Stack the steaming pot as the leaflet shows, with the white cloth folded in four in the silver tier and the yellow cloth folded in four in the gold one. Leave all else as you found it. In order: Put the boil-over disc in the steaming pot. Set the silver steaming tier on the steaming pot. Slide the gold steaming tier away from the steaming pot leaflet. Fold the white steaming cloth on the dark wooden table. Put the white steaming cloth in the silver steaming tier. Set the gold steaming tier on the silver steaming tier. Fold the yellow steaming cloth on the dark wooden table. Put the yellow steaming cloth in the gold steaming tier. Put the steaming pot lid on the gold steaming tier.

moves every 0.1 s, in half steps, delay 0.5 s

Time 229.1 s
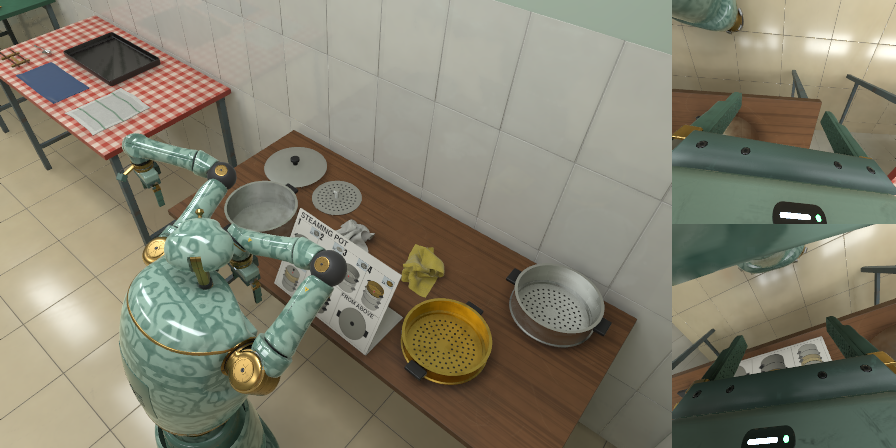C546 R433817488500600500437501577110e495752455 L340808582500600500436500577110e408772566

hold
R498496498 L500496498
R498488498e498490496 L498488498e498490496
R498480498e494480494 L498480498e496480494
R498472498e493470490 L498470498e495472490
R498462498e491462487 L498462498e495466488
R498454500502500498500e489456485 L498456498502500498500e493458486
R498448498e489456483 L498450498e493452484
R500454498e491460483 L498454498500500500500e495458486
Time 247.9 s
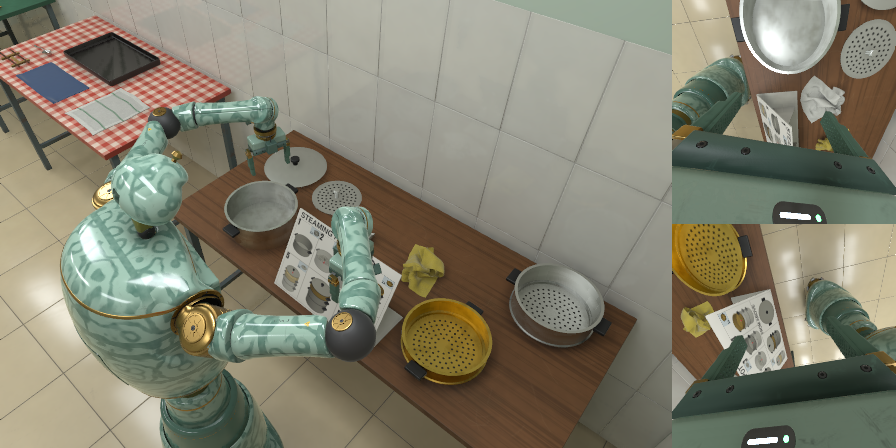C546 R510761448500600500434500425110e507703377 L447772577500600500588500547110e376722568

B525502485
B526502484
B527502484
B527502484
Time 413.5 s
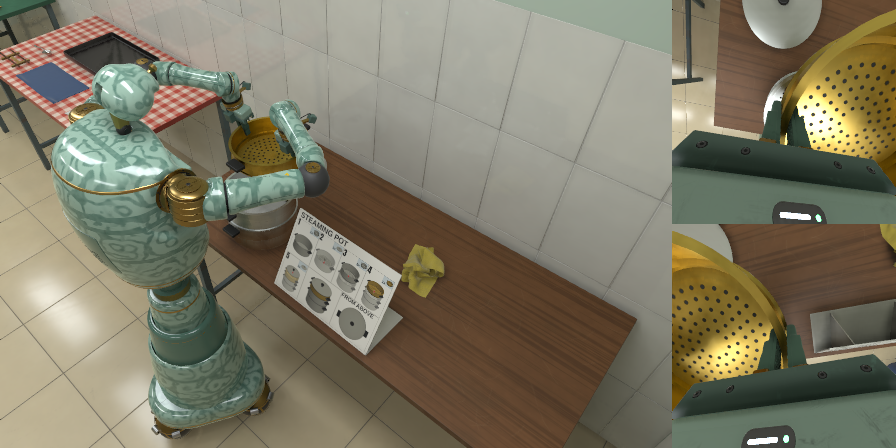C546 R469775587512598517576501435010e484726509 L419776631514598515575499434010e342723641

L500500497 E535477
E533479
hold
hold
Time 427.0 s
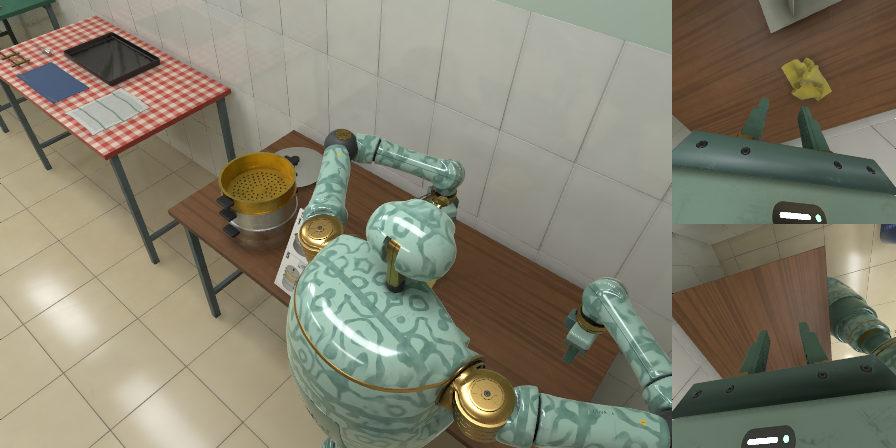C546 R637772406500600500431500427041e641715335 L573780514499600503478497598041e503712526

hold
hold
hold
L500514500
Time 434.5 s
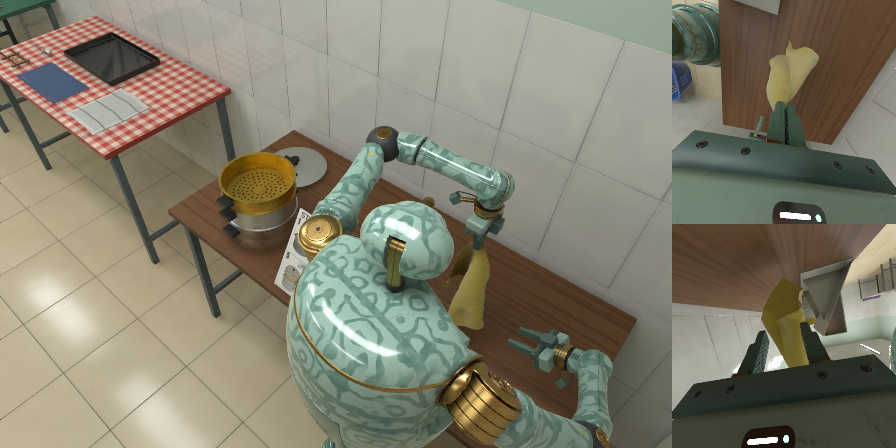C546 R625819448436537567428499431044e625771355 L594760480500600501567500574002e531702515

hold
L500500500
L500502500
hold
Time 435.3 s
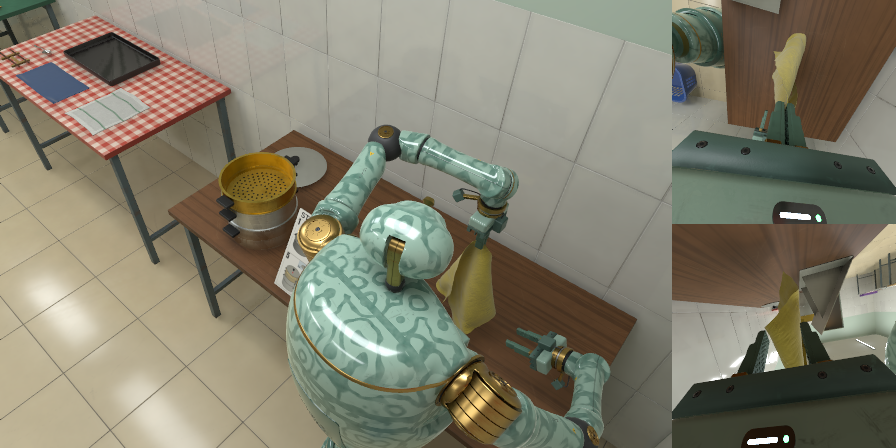C546 R624821449435534567428500430044e623773357 L594758479499600500569500573002e532701514

E495494
E477478
E459461
E454457
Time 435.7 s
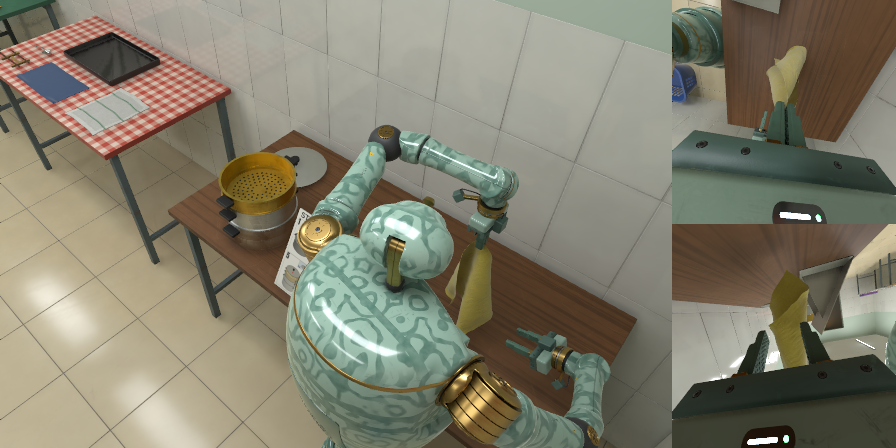C546 R624821449435534567428500430044e623773357 L594759479499600500569500573002e532701514

E467469
hold
hold
hold
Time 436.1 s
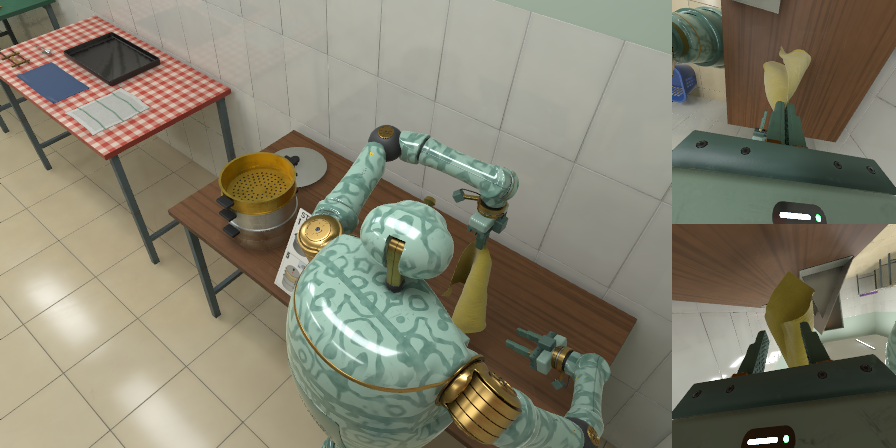C546 R624821449435534567428500430044e623773357 L594759479499600500569500573002e532701514

hold
hold
hold
hold
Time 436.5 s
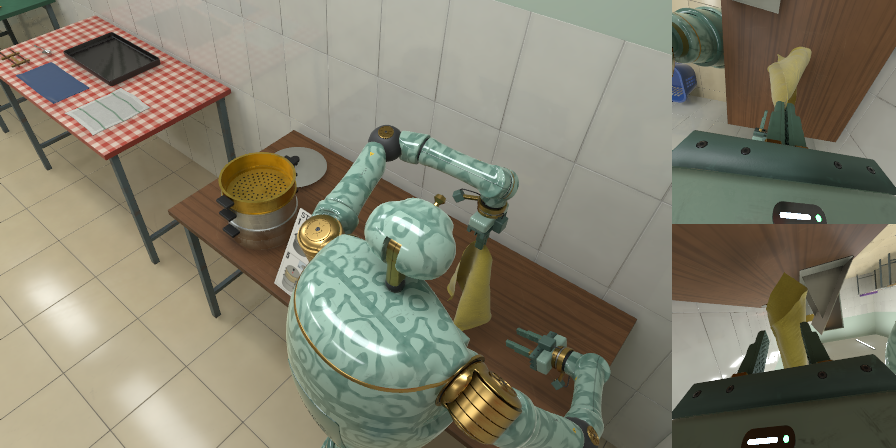C546 R624821449435534567428500430044e623773357 L594759479499600500569500573002e532701514

hold
hold
hold
hold
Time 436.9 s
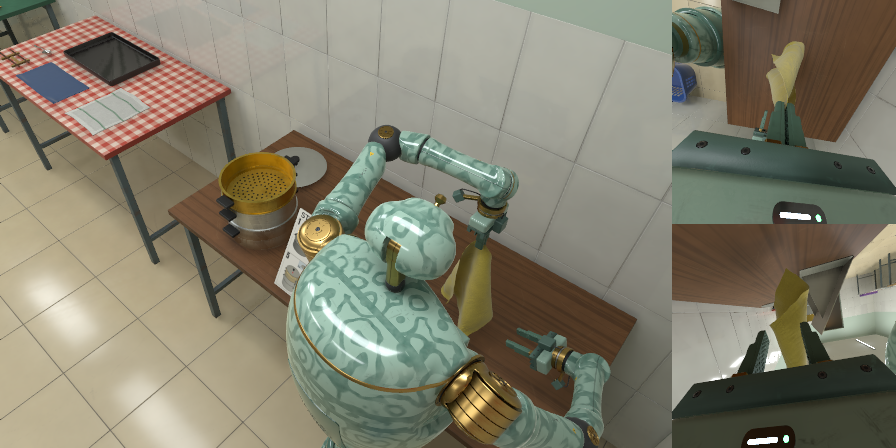C546 R624821449435534567428500430044e623773357 L594759479499600500569500573002e532701514

hold
hold
hold
hold
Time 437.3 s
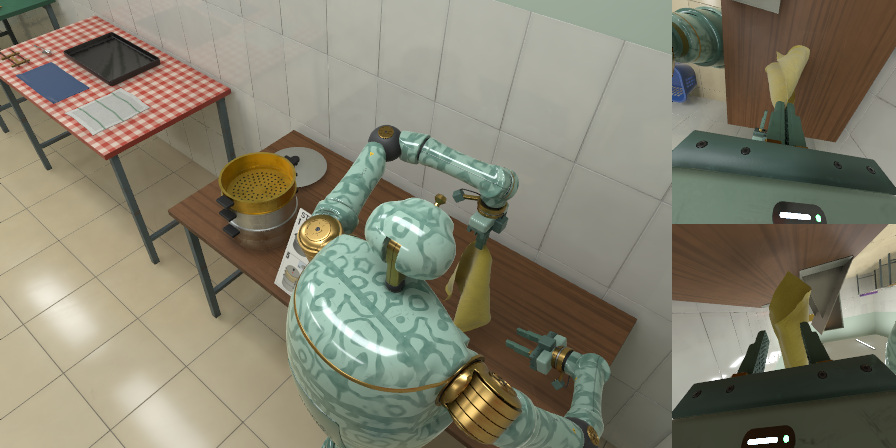C546 R624821449435534567428500430044e623773357 L594759479499600500569500573002e532701514

hold
hold
hold
hold
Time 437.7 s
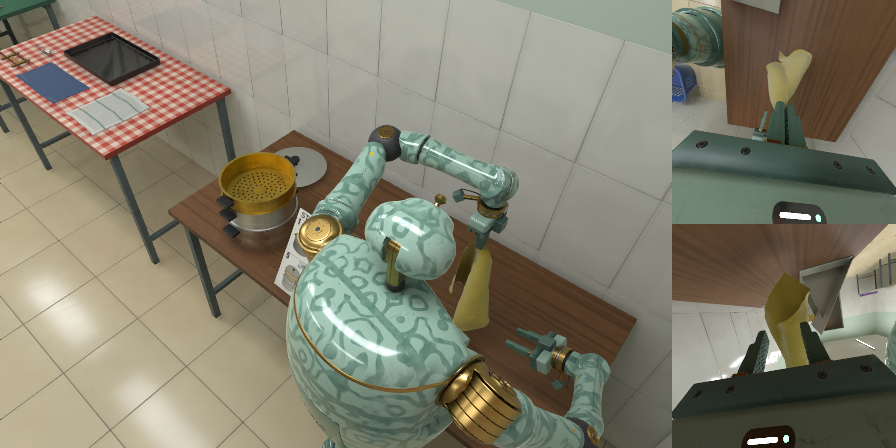C546 R624821449435534567428500430044e623773357 L594759479499600500569500573002e532701514

hold
hold
hold
hold
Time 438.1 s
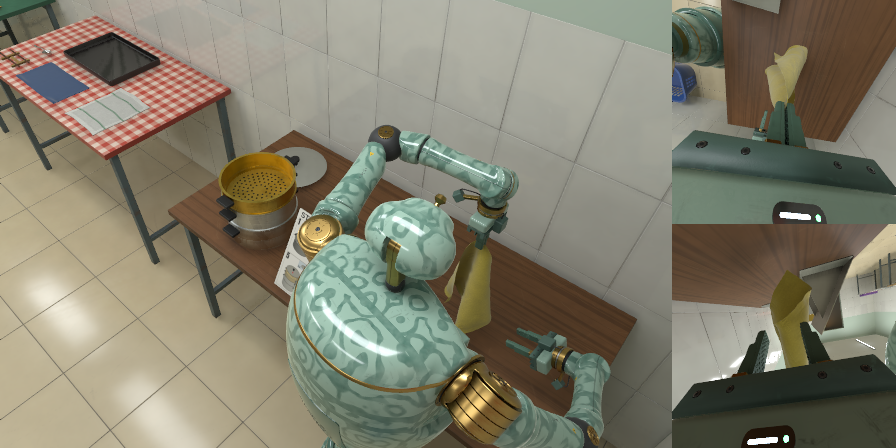C546 R624821449435534567428500430044e623773357 L594759479499600500569500573002e532701514

hold
hold
hold
hold
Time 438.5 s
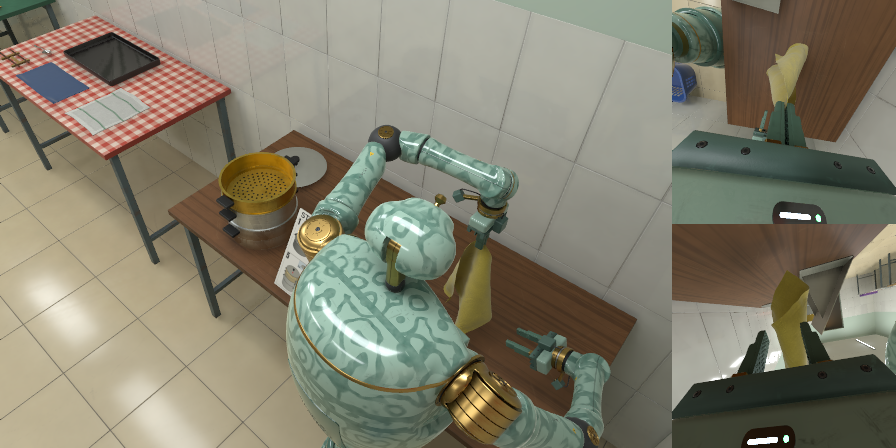C546 R624821449435534567428500430044e623773357 L594759479499600500569500573002e532701514

hold
hold
hold
hold
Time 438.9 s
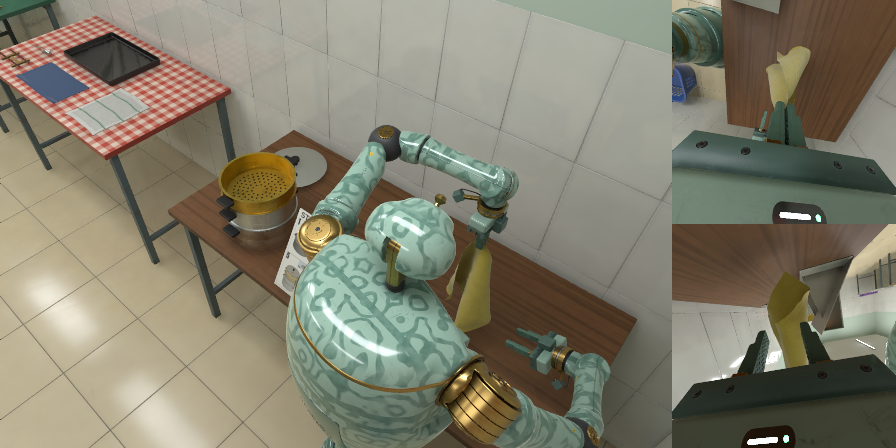C546 R624821449435534567428500430044e623773357 L594759479499600500569500573002e532701514

hold
hold
hold
hold
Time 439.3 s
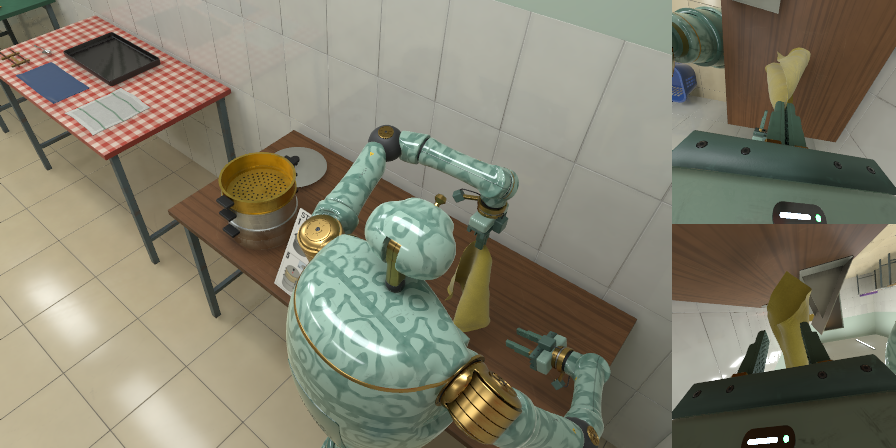C546 R624821449435534567428500430044e623773357 L594759479499600500569500573002e532701514

hold
hold
hold
R494496500 L500498500501508499500
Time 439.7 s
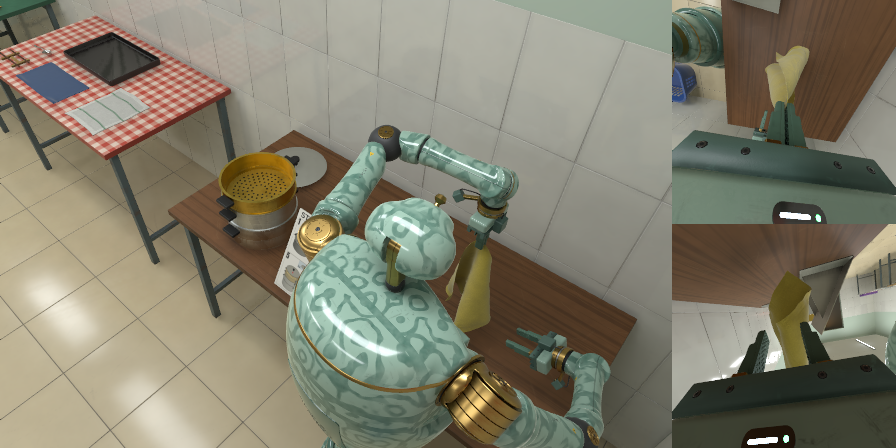C546 R624821449435534567428500430044e623773357 L594759479499600500569500573002e532701514

R490494501e495508494 L500498500500518497500
R483492502e489514491 L499498499499530499500
R476490506500500500503e486514488 L497500500500542500500
R474488507e491510487 L497500500500548500500
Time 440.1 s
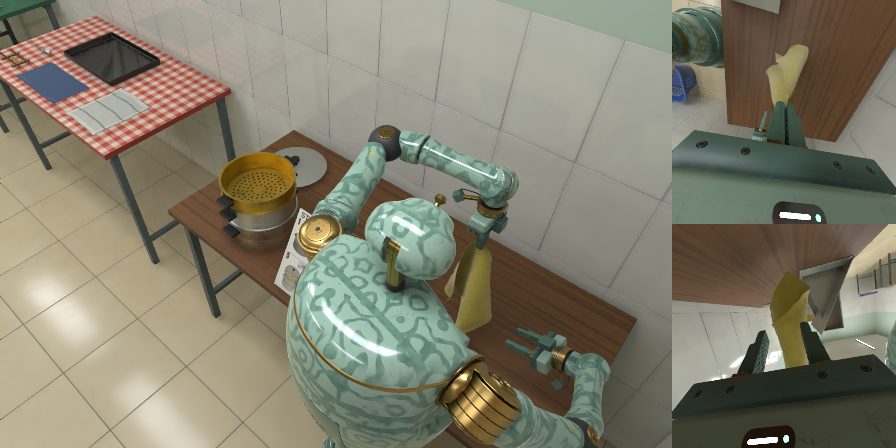C546 R624821449435534567428500430044e623773357 L594759479499600500569500573002e532701514

R473486506 L499500499500550500500
R473486506 L499500499500550500500
R470486506 L500498500500552500500
R470486506 L500498500501552499500
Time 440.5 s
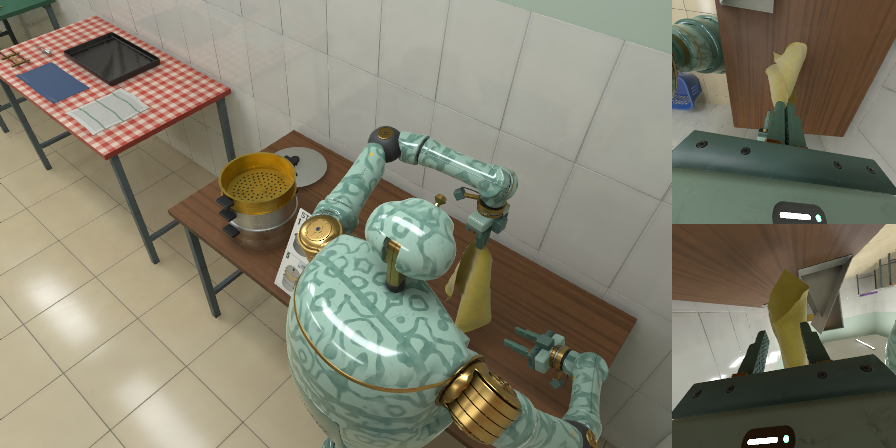C546 R622820449434534567428500430044e621775355 L594758479500600500578500563002e532702515

R473486506 L499500499501550499500
R473488506 L497500500500550500500
R471486507500500500503 L500498500500552500500
R473486506 L500500500500550500500
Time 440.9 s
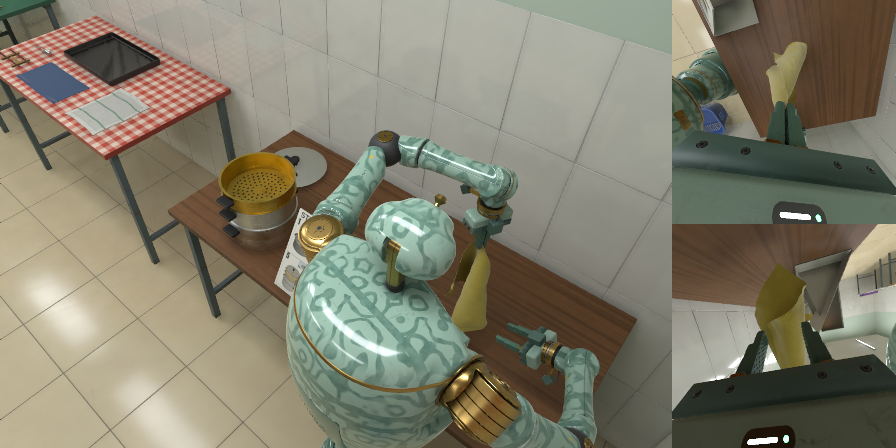C546 R616817450435535567428500430047e620776353 L594758479500600500596500529002e532706516

R471488504 L499500499499550499500
R473488506 L499500499499548499500
R476488506 L497500500501544499500
R481490503 L500500500501534499500
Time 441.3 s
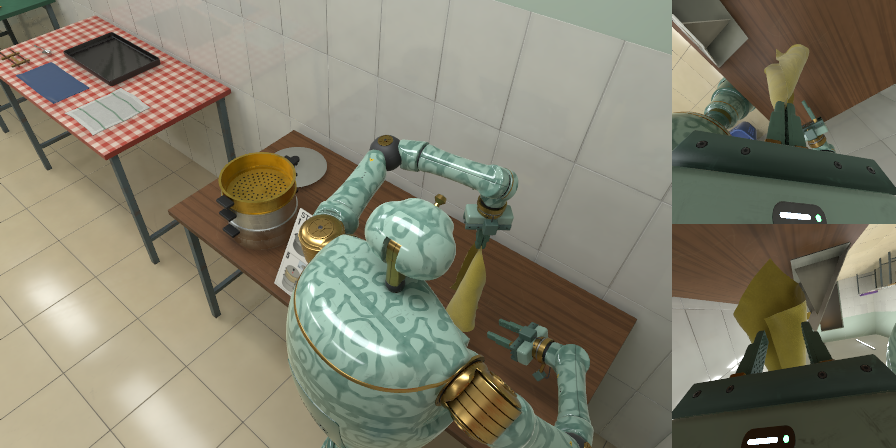C546 R610815452434535567428500430047e619777350 L594758479500600500599500489002e533710516

R487494504 L500498500500522500500
R493496501 L499498499500510500500
hold
L500500500500500500500
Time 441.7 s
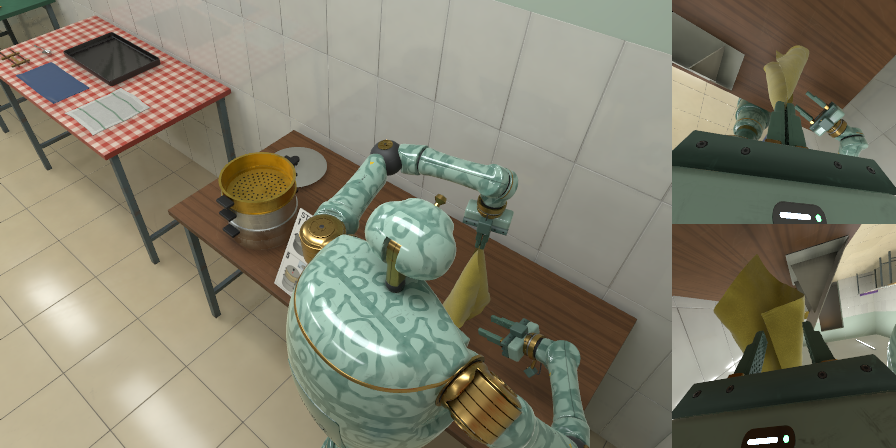C546 R604812453435535567428500430050e619777349 L594758479500600500588500453002e533714516

hold
hold
hold
hold
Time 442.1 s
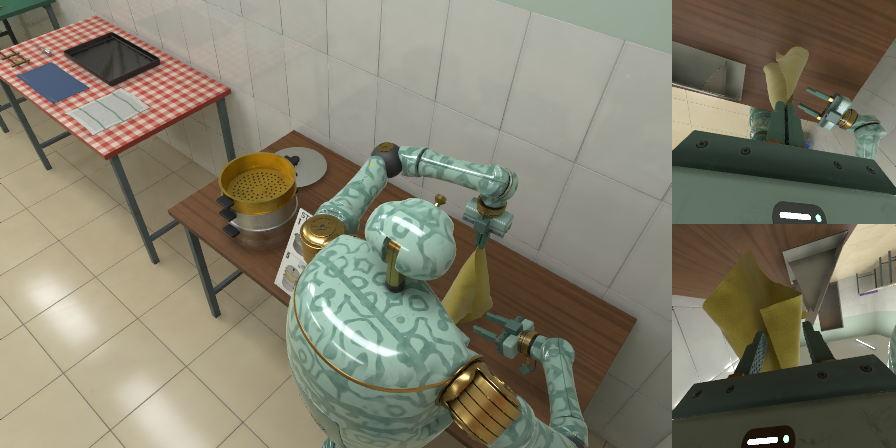C546 R601811454434535567428500430050e619778349 L594758479500600500578500437002e534716516

hold
hold
hold
hold
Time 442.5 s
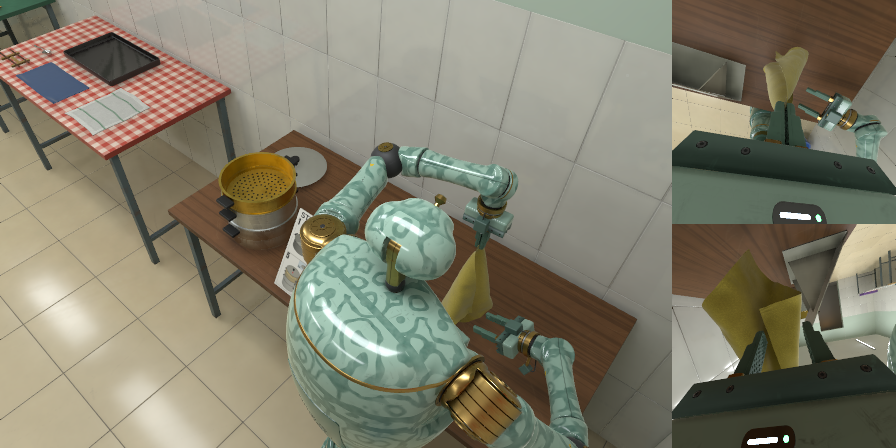C546 R601811454434535567428500430050e619778348 L594758479500600500578500437002e534716516

hold
hold
R501500499 L499498499500492500500
L499498499500480500500
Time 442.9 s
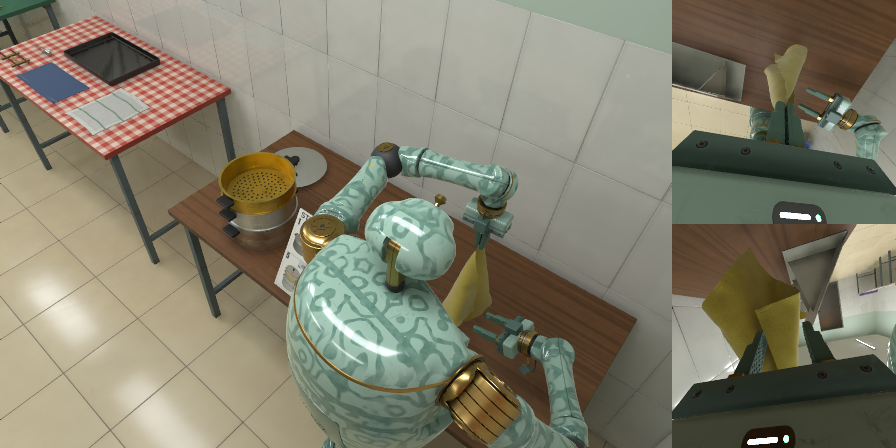C546 R601811454434535567428500430050e619778349 L594758479500600500578500437002e534716516

R503498497500502500500 L499500499500464500500
R504498496 L499500499500452500500
R504500496500502500500 L500498500500446500500
R504500496500504500500 L500498500499442501500
R504498496 L499498501499440501500
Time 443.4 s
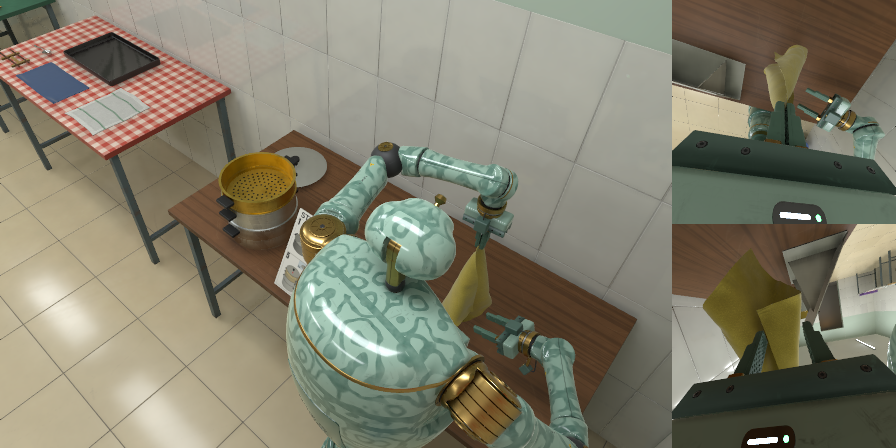C546 R601811454434535567428500430050e619778349 L594758479500600500581500441002e534716516

R506498495500502500500 L497498500501440501500
R504500496500502500500 L499498499501442501500
R504500496500504500500 L500498497500442500500
R504498496 L500500500500440500500
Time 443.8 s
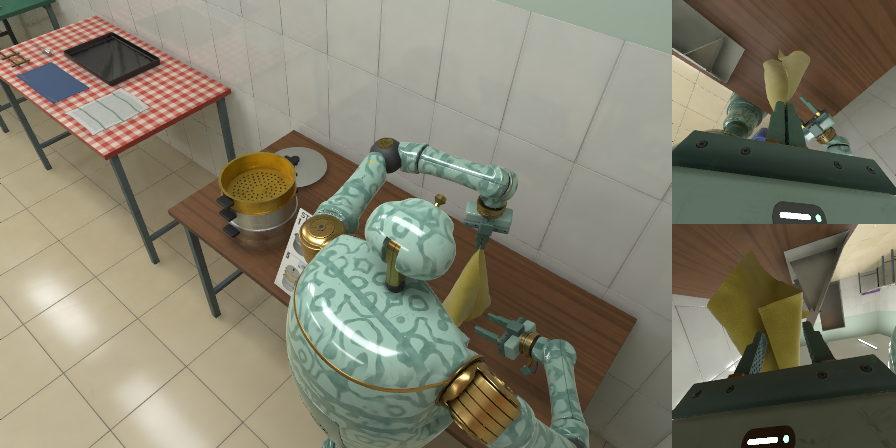C546 R602811453436535568427500431050e619778348 L594758479500600500597500475002e533712516

R504498496500502500500 L500500500500440500500
R504498496500502500500 L500498500500442500500
R504498496500502500500 L499498499499442501500
R506498497501504499500 L499498499499440501500
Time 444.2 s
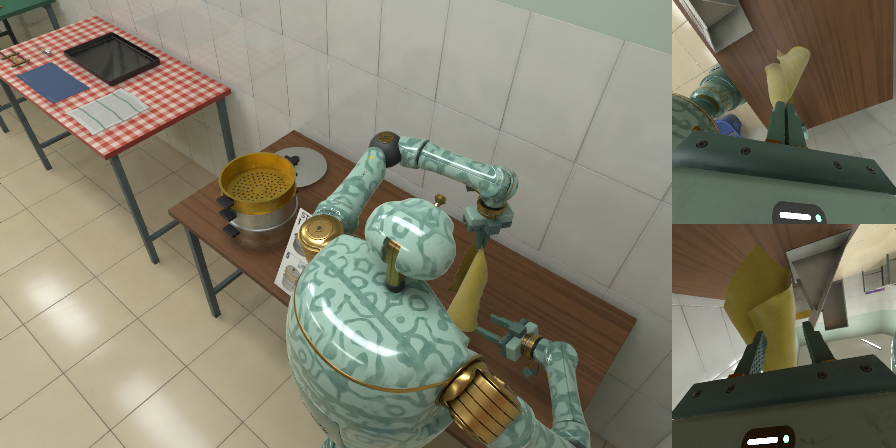C546 R603811452437535570426500433050e619777346 L594758479500600500598500520002e532707516

R506500497 L500498500500442500500
R504500496 L500500500500442500500
L499500499500440500500
R501498499500502500500 L499498499500440500500
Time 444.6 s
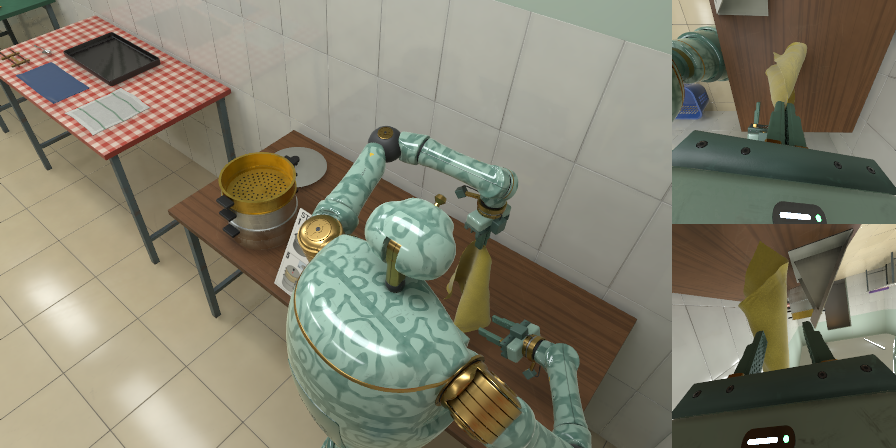C546 R605810452438535571425500434050e619777345 L594758479500600500579500562002e532702515

R503498497 L500498500500442500500
L500498500500442500500
R500500497 L499500499499442501500
L497500500499440501500
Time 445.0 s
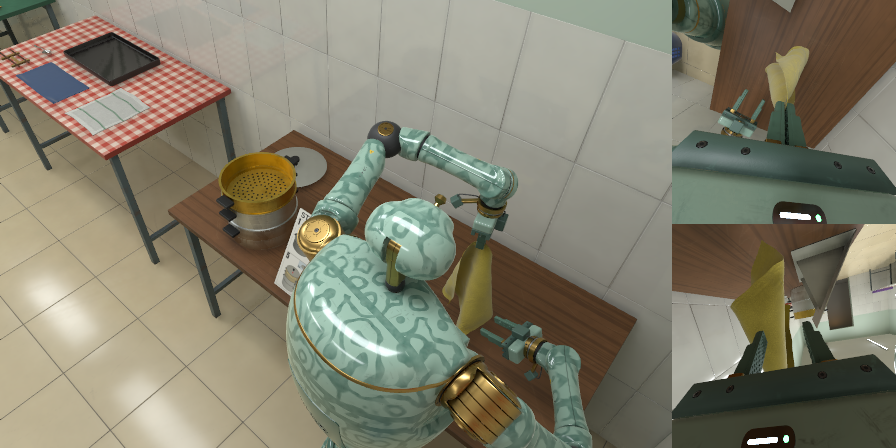C546 R606810451440534572423501436050e619777344 L594759479500600500543500590002e531697513

L499498501501440501500
L500498500501442501500
L500498497500442500500
L499498499500442500500
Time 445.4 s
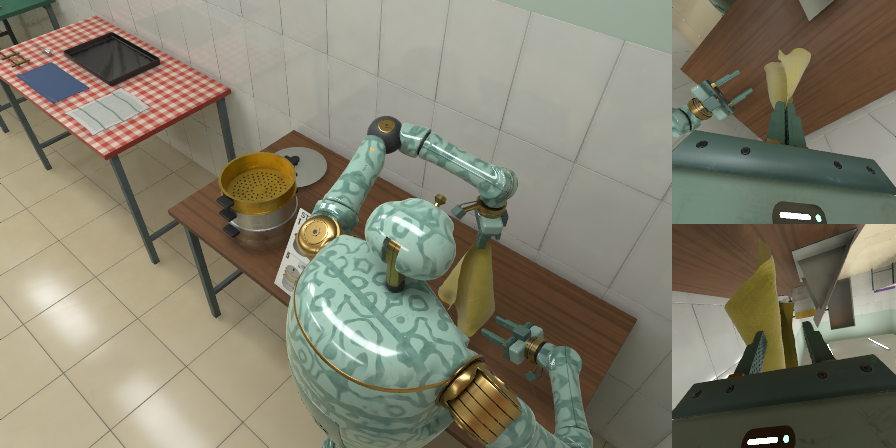C546 R606810451440534572423501436050e619777343 L594758479501600500499500600002e531692512

R500500500500502500500 L499498501500448500500
L500500500500462500500
L499500499500474500500
L500498500500488500500
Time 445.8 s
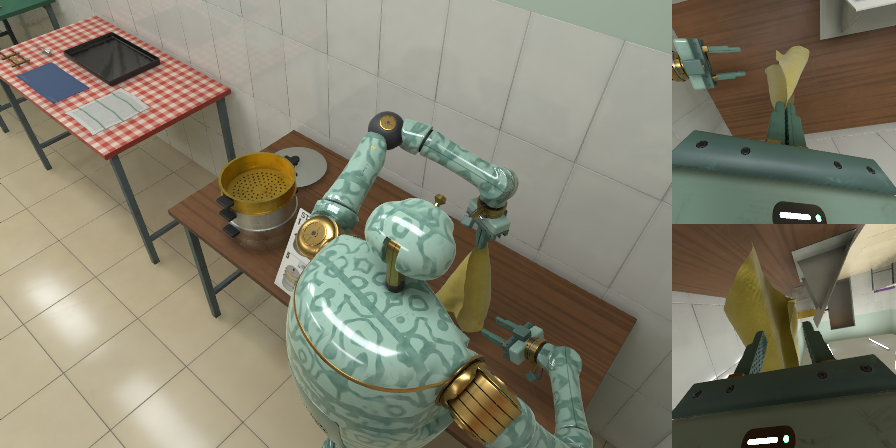C546 R606810450440534572423501436050e619777343 L594758479500600500454500589002e531687509

L500498500
L499500499500500500500
hold
hold
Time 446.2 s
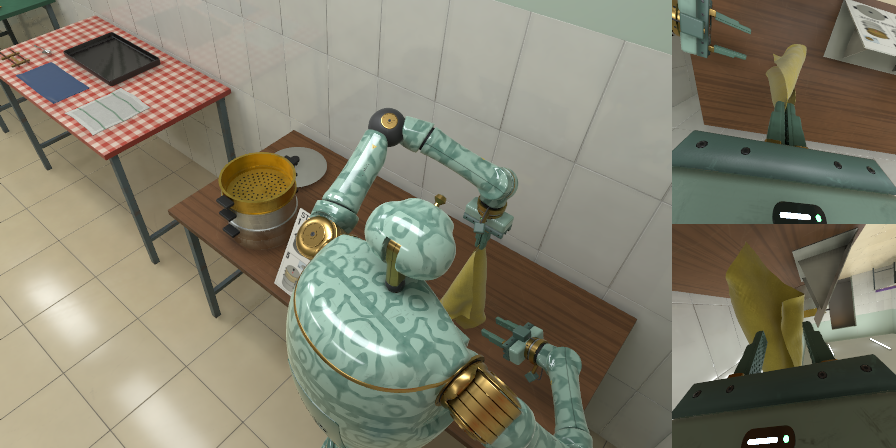C546 R606810451441534573422500437050e618777343 L594758479500600500428500570002e531683507

L500498500
hold
hold
hold
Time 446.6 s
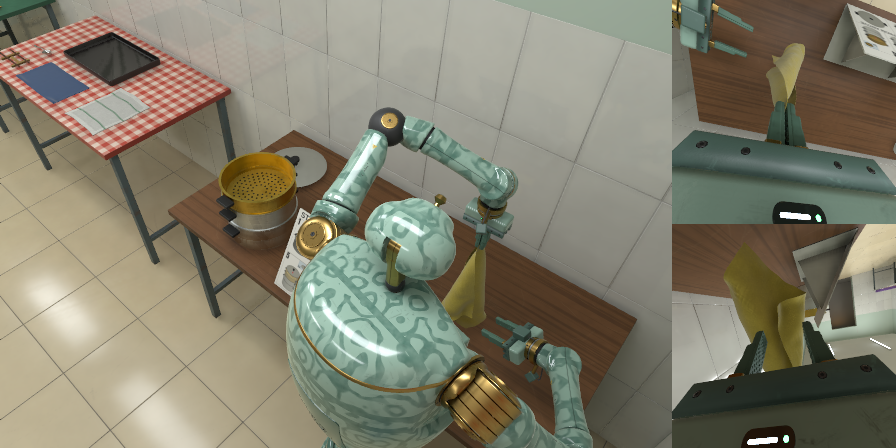C546 R606810451441534573422500437050e618777343 L594759479500600500424500565002e531683506

hold
hold
hold
hold
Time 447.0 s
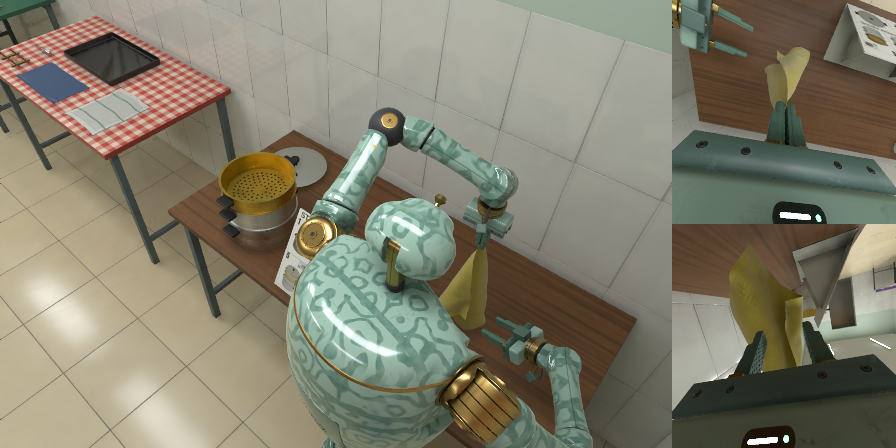C546 R606810451441534573422500437050e618777343 L594758479500600500424500565002e531683506

hold
hold
hold
hold
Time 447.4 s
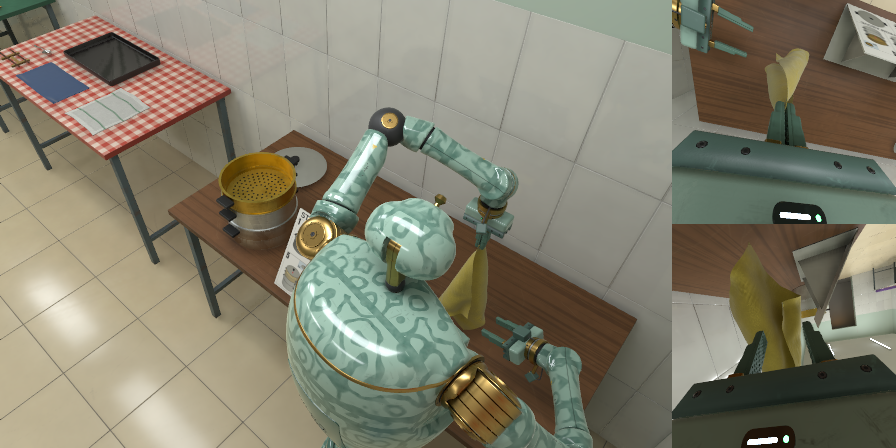C546 R606810451441534573422500437050e618777343 L594758479500600500424500565002e531683506

R490504509500498500493
R479510519500498500490
R464516532
R454522542500498500500e488514538
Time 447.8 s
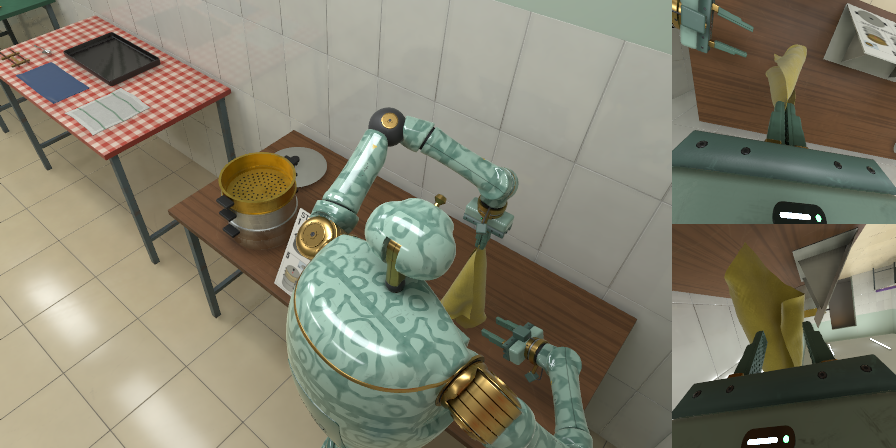C546 R606810451441534573422500437050e618777343 L594758479500600500424500565002e531683506

R453524543
R461522541
R469516534
R473512527
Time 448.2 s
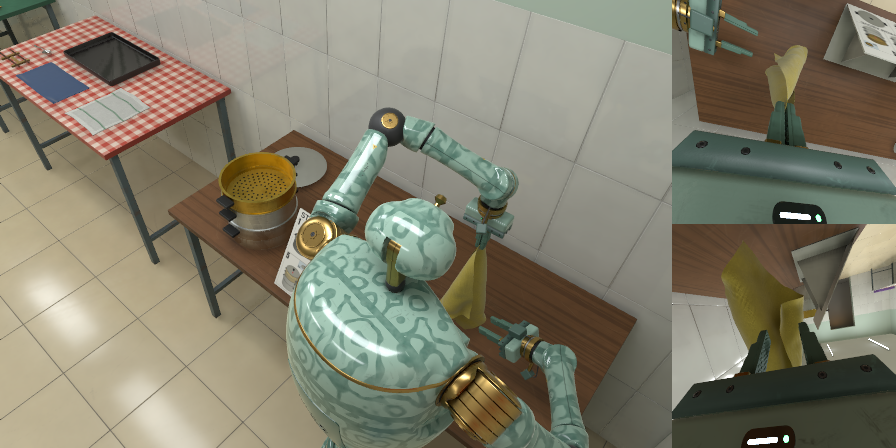C546 R604812453440534572423500436040e618778345 L594758479500600500424500565002e531683506

R481510520
R488506514
R494502505
hold
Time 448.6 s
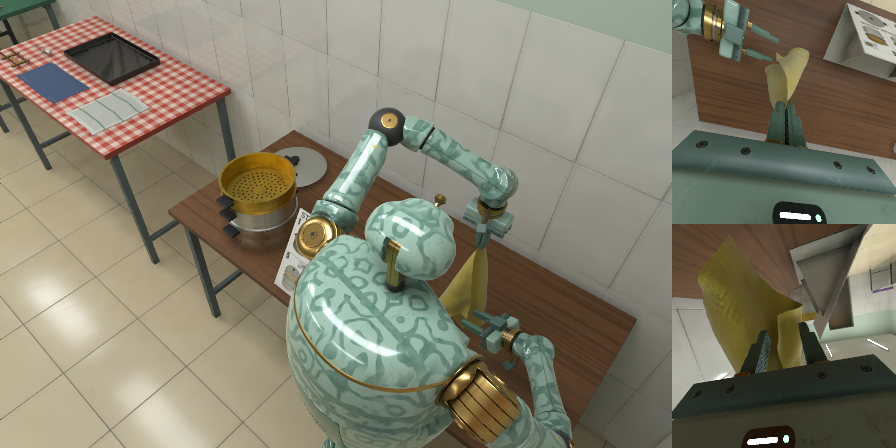C546 R594817463439534572424500435040e614782353 L594758479500600500424500565002e531683506

hold
R500500500500500500460
R500500500
hold
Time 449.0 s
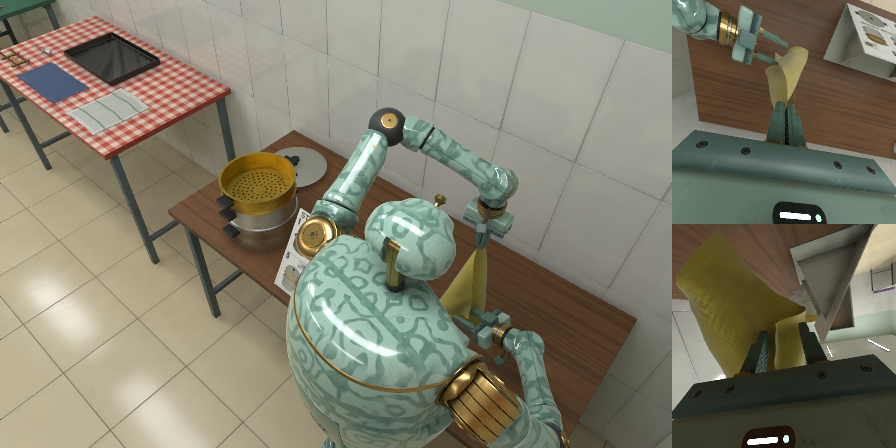C546 R590819467439534572424500435040e612783358 L594758479500600500424500565002e531683506

hold
hold
hold
hold
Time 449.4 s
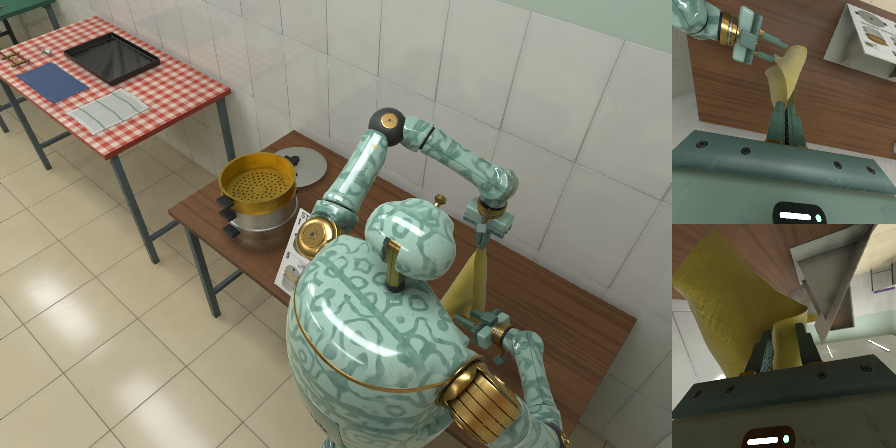C546 R590819467439534572424500435032e611783358 L594758479500600500424500565002e531683506

hold
hold
hold
hold
